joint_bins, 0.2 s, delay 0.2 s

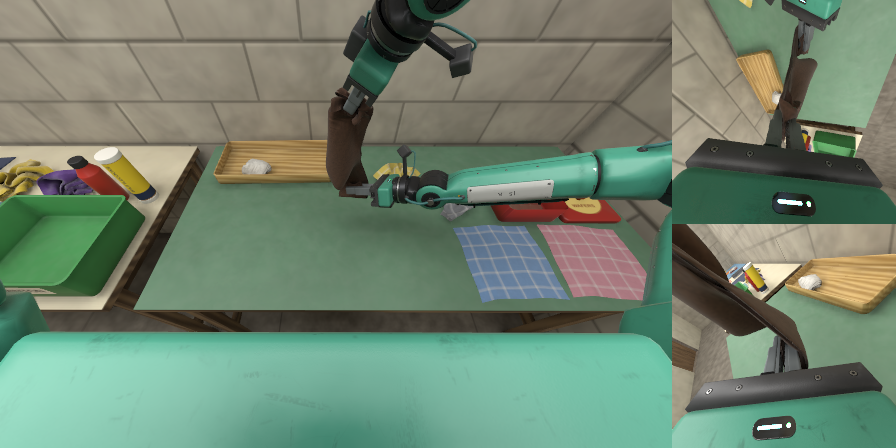R joints 95 46 -122 115 -91 -7 13, 565 -43 213, 34 88 -34, 83 -45 -33, 4. L joints 142 2 -114 98 111 -84 150, 526 -30 467, 44 30 -84, -85 43 -30, 7. Torso joints 681. Base. Head 0 54. Camera 128 -2 662, 58 0 -81, 0 -100 0

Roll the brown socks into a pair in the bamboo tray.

128 129 129 129 133 130 165 0 127 127 128 129 127 129 130 11 128 128 128 128 128 128
